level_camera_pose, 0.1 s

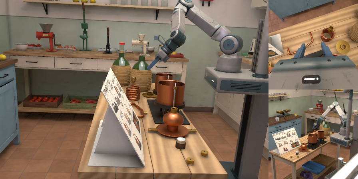R 102 236 1443, -62 77 13, 21 0 98, 54. Base. Camera 1231, 1 25 97, 100 -5 0
R526559611438577513521500598054 B500500500

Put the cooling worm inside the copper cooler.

R517562624439578513521500598054
